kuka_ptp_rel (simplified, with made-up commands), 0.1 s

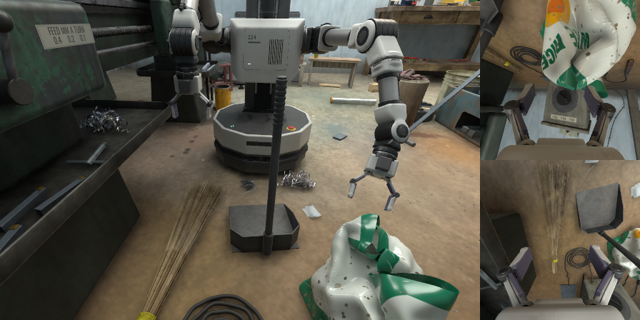R joints 133 -3 90 3 -43 0, 604 -225 460, 0 0 -100, 0 100 0, 96. L joints 101 15 66 93 -26 -122, 769 312 293, 62 -32 -71, 40 91 -6, 85. Torso joints 142. Camera 1303 -1 733, -85 -8 -52, -10 100 0

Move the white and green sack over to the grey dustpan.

L: PTP_REL {A1 -0.52, A2 0.23, A3 -0.47, A4 0.88, A5 0.03, A6 -1.15}
